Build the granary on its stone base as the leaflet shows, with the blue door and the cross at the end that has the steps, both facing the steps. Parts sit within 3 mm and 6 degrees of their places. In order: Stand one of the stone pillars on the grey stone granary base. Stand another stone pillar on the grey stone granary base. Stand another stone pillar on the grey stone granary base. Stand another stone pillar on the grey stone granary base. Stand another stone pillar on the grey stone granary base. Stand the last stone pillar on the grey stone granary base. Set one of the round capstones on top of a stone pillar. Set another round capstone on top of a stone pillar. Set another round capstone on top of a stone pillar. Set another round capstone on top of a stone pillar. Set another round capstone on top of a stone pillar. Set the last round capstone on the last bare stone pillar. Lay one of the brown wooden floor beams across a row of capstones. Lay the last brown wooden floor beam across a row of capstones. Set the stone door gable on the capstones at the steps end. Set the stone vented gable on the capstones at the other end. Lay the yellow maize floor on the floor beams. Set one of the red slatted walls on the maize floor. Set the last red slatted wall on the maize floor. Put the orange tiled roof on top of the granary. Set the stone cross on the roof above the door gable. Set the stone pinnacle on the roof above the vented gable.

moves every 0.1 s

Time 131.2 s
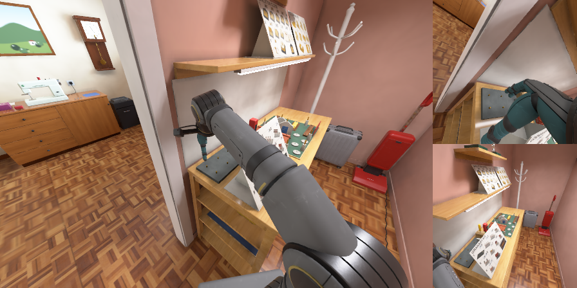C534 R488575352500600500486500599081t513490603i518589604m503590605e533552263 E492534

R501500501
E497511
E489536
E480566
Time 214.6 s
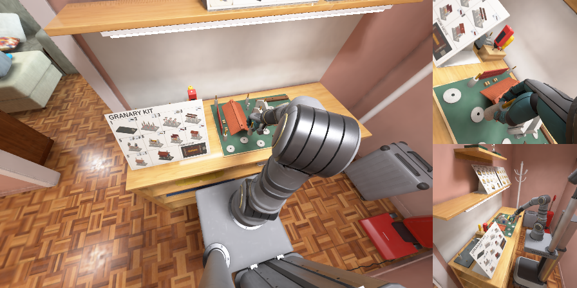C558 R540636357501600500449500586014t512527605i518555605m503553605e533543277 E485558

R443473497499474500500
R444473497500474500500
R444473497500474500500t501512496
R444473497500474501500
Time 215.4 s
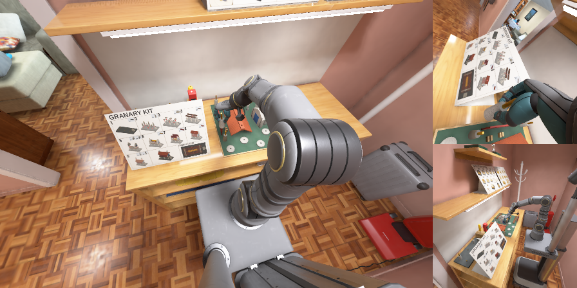C558 R503618355501600500411501545014t512527605i518555605m503553605e530543272 E485558

R436469496500476500500
R437469497500478501500
R443472497500481501500
R451476497500485501500
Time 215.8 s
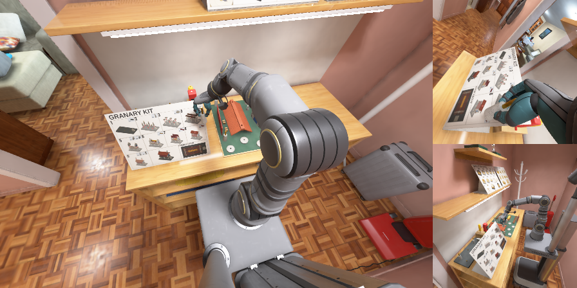C558 R484609353501600500403501523014t512527605i518555605m503553605e529543276 E485558

R467484498
hold
hold
hold
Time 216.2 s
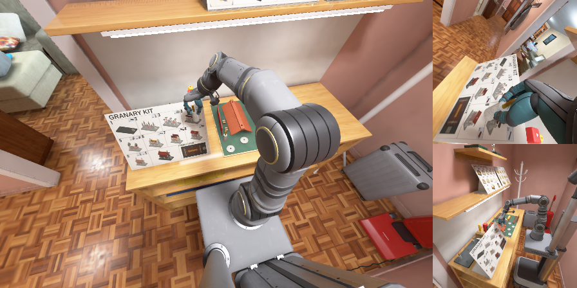C558 R477606353501600500402501518014t512527605i518555605m503553605e527543278 E485558

hold
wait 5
B499501499
Rt500511496i500490497 B498505496
B495512492
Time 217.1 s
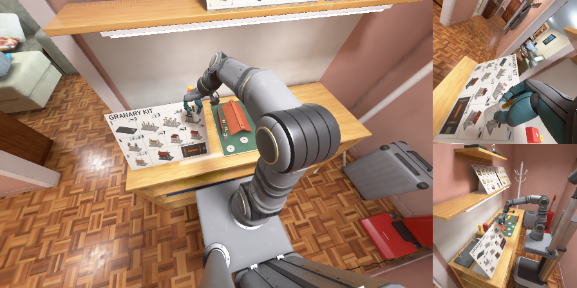C559 R477606353500600500402500518014t512527605i518555605m503553605e527543278 E485558

B492519488
B489525484
B487531480
B485537475
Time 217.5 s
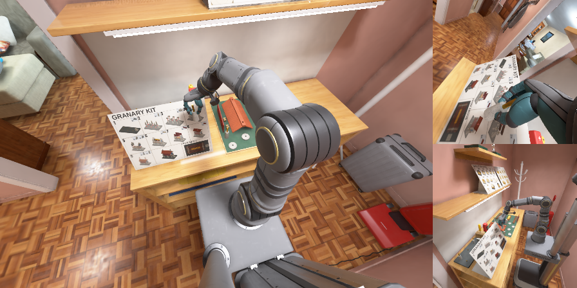C559 R477606353500600500402500518014t511527604i519554605m503553605e527543278 E485558

Rt503512497 B483542471
B481547468
B479552466
B477557463
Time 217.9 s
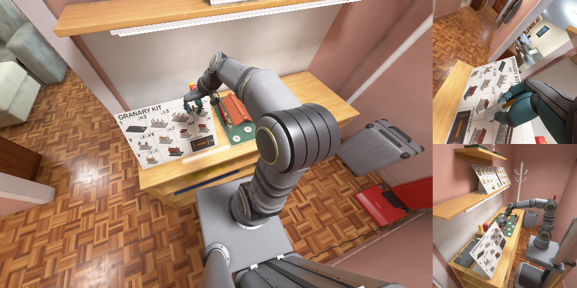C559 R477606353500600500402500518014t511527605i519554605m503552605e527543278 E485558

B475560460
B474563458
B474566456
B473569455
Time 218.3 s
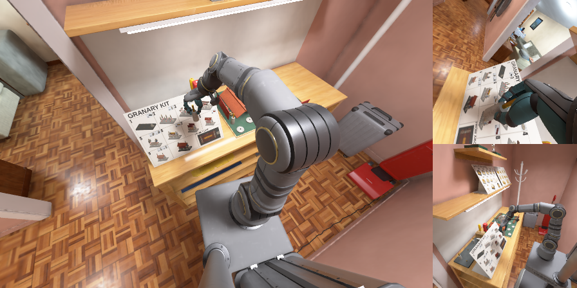C558 R477606353500600500402500518014t511527605i519554605m503552605e527543278 E485558

R500500501 B473570454
B472570453
B472570453
B472570453
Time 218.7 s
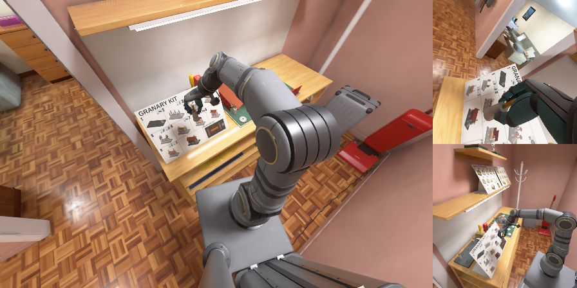C558 R477606353500600500402500518014t511527605i519554605m503552605e525543276 E485558

B473570454
B474568455
B475565457
B475562459
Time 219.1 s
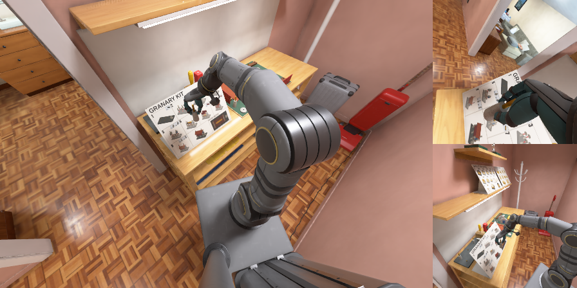C558 R478606353500600500402500518014t511527605i519554605m503552605e528543279 E485558

B476559461
Rt504512496i498491497m501498499 B478555463
B480550466
B481545470
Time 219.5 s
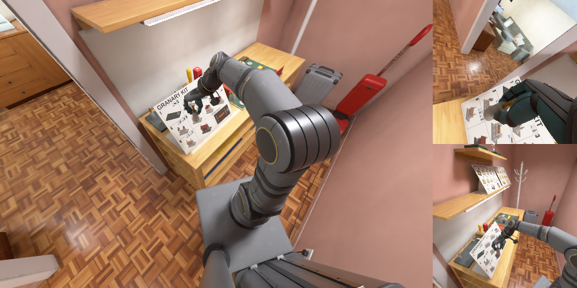C558 R478606353501600500402500518014t513527605i517555605m504552605e528543279 E485558

B483540473
Rt501512497 B485535477
B488529481
B491523485
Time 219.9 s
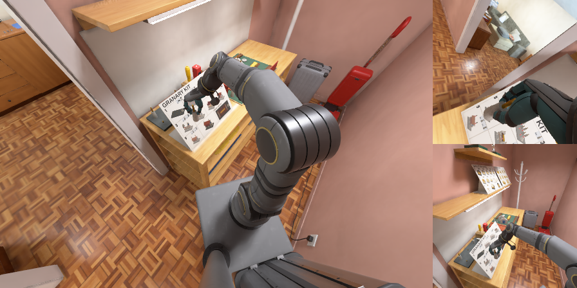C558 R478606353501600500402500518014t514527605i517555605m504552605e527543278 E485558

B493516489
B496509493
B498504496
B500507493
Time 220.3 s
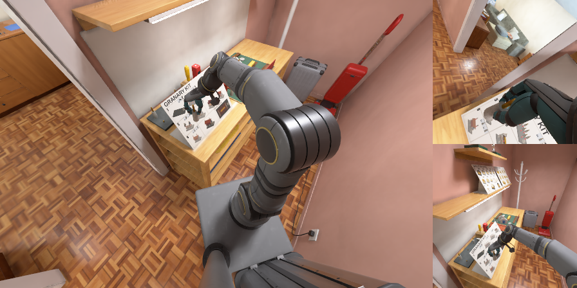C558 R478606353500600500402500518014t513527605i517555605m504552605e528543279 E485558

Rt500512496 B501515484
B502525473
B502534462
B503542452
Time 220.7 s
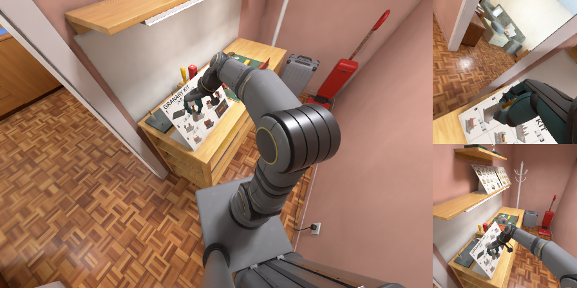C559 R477606353500600500402500518014t512527605i517555605m504553605e527543278 E485558

B504550443
B505556436
B506562429
B507567424
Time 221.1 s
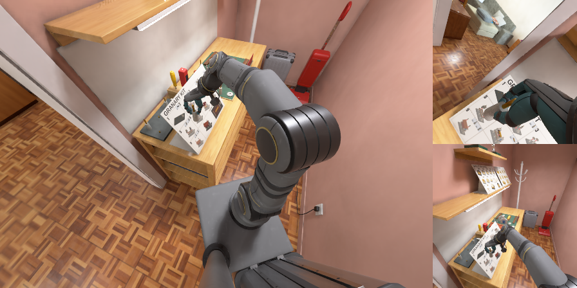C558 R477606353500600500402500518014t512527605i517555605m504553605e527543279 E485558

B507570420
B508572418
B508572418
B508571419
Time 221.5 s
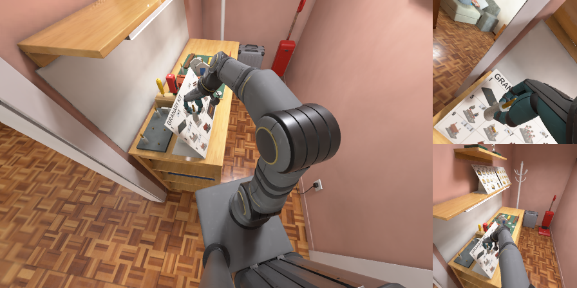C558 R477606353500600500402500518014t512527605i517555605m504553605e524543278 E485558

B507569422
B506565426
B505560431
B505554438
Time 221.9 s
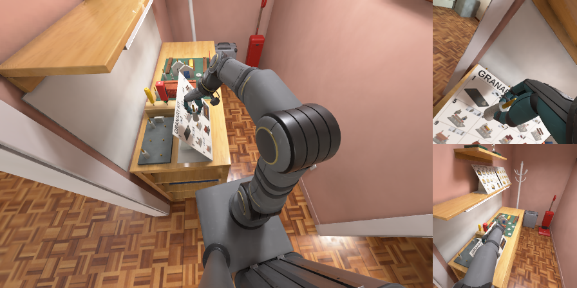C558 R478606353501600500402500518014t512527605i517555605m504553605e528543279 E485558

B504548446
B503540455
B502531465
B501521476
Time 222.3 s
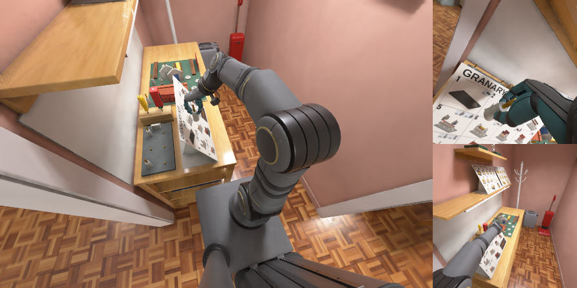C558 R478606353501600500402501518014t512527605i517555605m504553605e527543278 E485558

B501511487
hold
hold
hold
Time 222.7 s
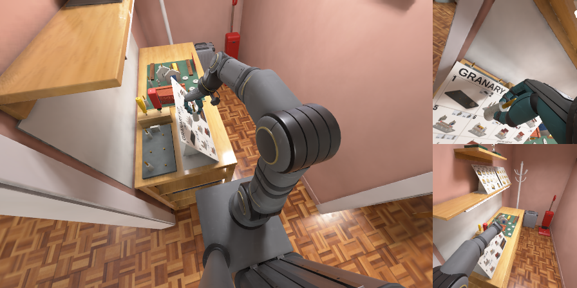C559 R478606353500600500402500518014t512527605i517555605m504553605e527543278 E485558

hold
hold
Rt500512497m500498500
hold
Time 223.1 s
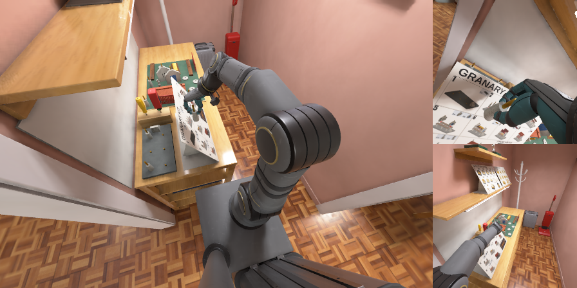C558 R477606353500600500402500518014t512527605i517555605m504553605e527543278 E485558

hold
R491489496500504500500
R481478491500508500500
R469465486500513500500
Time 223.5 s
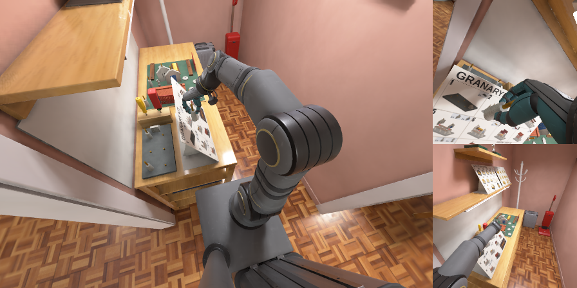C559 R475603352501600500402500521014t511527605i517555605m504553605e527543277 E485558

R461458483500517500500
R453459485500521500500
R447467489500523501500
R445486498500524501500
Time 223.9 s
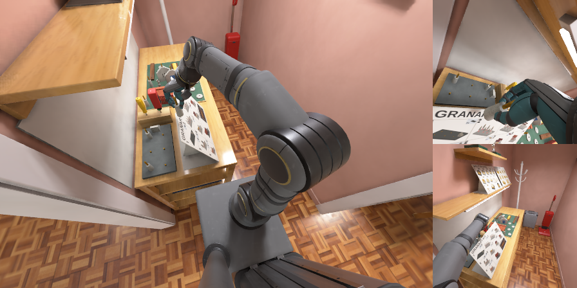C558 R462591347501600500408501540014t511527605i517555605m504553605e527543273 E485558

R447506507501525501500
R454524515501525501500
R461536520501525501500
R467543523501525501500
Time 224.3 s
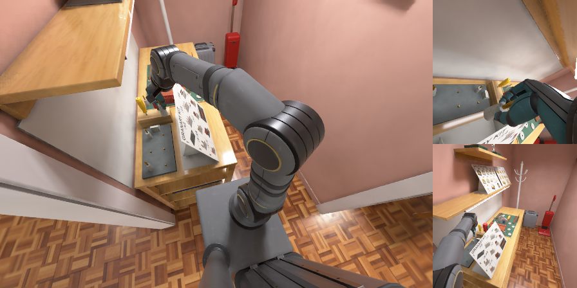C558 R448594349501600500421501561014t511527605i517555605m504553605e523544280 E485558

R471545524501525501500
R473547524501525501500
R474547524501525501500
R474548524500525501500t503512497i500491498m500497499
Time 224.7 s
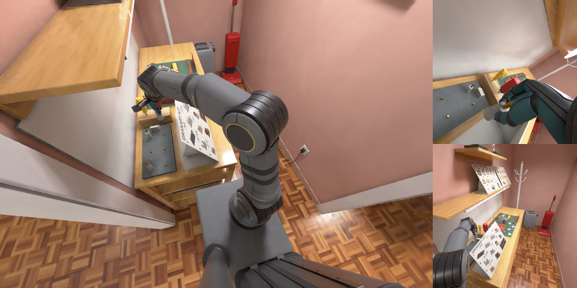C558 R437610357501600500443501582014t511527605i517555605m504553605e514548290 E485558

R473549525501525501500
R474551525501525500500
R474554525501525500500
R476558524501525500500
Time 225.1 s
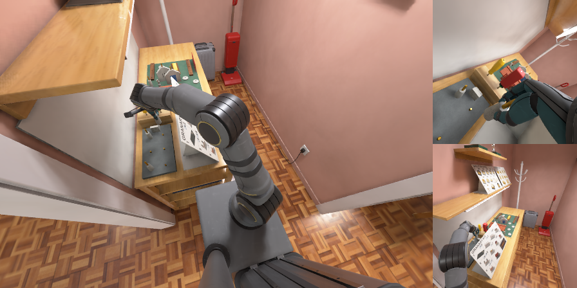C558 R429623364500600499464501593014t512527605i517555606m503553605e501556297 E485558

R478562522501524500500
R483562518501522500500
R488559513501519500500
R494550509501514500500
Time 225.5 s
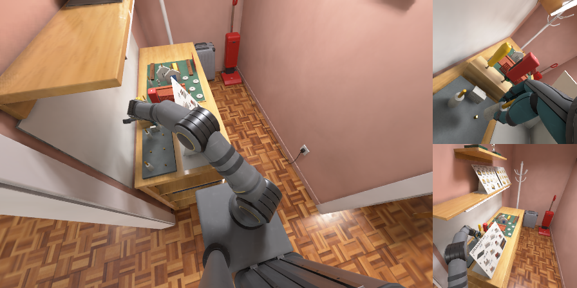C558 R421645371500600500491500600014t512527605i518555606m503553605e487571302 E485558

R498540505501510500500
R500527503
R501518501
R501510501
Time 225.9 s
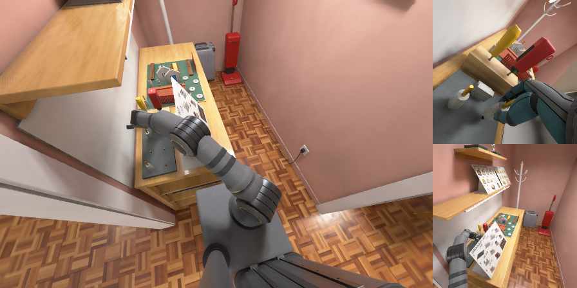C558 R420655372500600500500500600014t512527605i518555606m503553605e482578303 E485558

hold
R501502500
hold
R501500500
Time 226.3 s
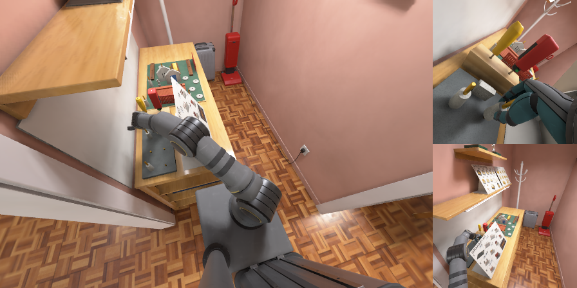C558 R420657372500600500500500600014t512527605i518555606m503553605e482579303 E485558

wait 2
R502499500501500500500
R503499499503500501500
R504500498504500502500
R503501499
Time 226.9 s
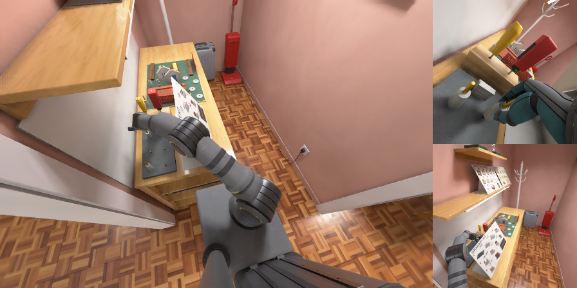C558 R421657372500600503500497600014t512527605i518555606m503553605e482578302 E485558

R502503499
R502503501
R501504500
R501504500
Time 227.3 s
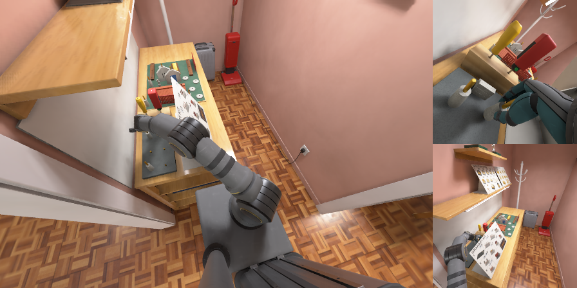C558 R421658372499600504500496600014t512527605i518555606m503553605e482578302 E485558

R501504500
R501504500
R501505500
R501506500
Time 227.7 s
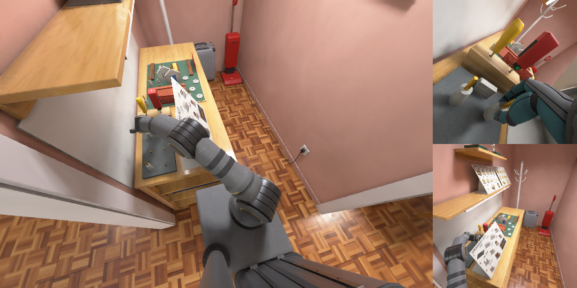C558 R421660372499600504500496600014t512527605i518555606m503553605e481578302 E485558

R501506500
R500505500
R500505500
R500505500
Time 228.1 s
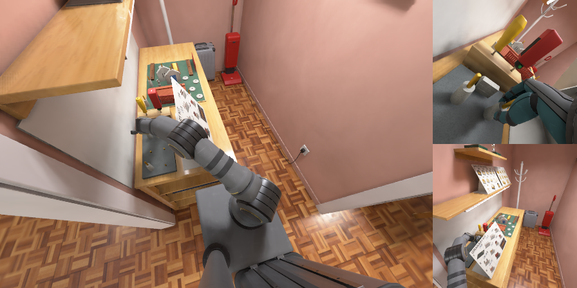C558 R421662371499600504500496600014t512527605i518555606m503553605e481579302 E485558

R501504501
hold
hold
R501500501
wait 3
R501499501
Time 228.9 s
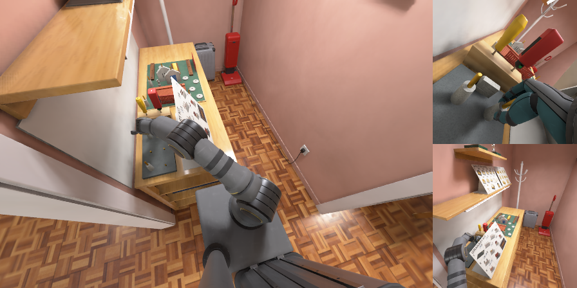C558 R421662372499600504500496600014t512527605i517555606m503553605e480580302 E485558

hold
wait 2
Rt501511496m500498499
R501500500t501505499i500496499m500499500
Rt500499500i500501500m500501500
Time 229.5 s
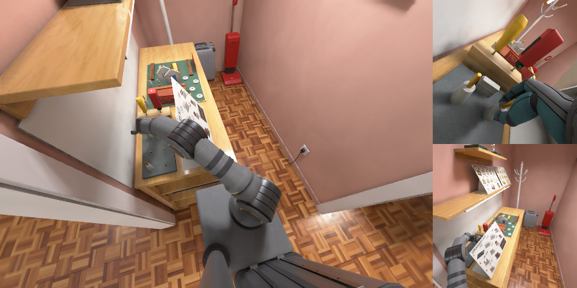C558 R421662372499600504500496600015t512526605i518555606m503553605e481580302 E485558

hold
Rt500499500i500502500m500502500
Rt500498500i500502500m500503500
Rt500497500i500503500m500504500
Rt501490499i500508500m500509500
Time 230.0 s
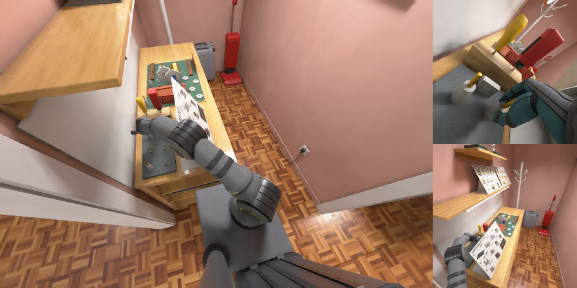C558 R421662372499600504500496600022t512523605i518558606m503557605e481580302 E485558

hold
Rt501493499i500504499m500505500
Rt500498500
Ri500499500
hold
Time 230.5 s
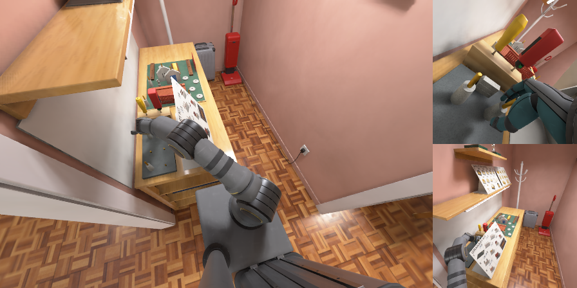C558 R421662372499600504500496600035t513515605i518563605m503563605e481580302 E485558

R501493500
R501484500
R501468500
R501453500500499500500
